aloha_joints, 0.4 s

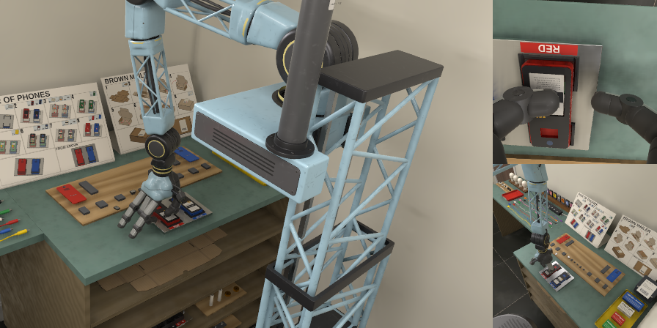R joints -10 79 -6 112 -16 -12 -64, 511 20 26, 0 -4 -100, 3 100 -4, 31, tips 0 -27 156, 30 124 157, 0 27 161, -30 125 157. Torso joints 847. Camera -553 894 1022, 57 -67 -49, -70 -70 13
[-0.174, 1.379, -0.098, 1.962, -0.276, -0.203, -1.117, 0.20, 0.000, -0.027, 0.156, 0.030, 0.124, 0.157, 0.000, 0.027, 0.161, -0.030, 0.125, 0.157, 0.847]

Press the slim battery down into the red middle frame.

[-0.157, 1.380, -0.088, 1.960, -0.287, -0.206, -1.121, 0.21, 0.000, -0.028, 0.160, 0.030, 0.124, 0.158, 0.000, 0.024, 0.160, -0.030, 0.125, 0.157, 0.847]
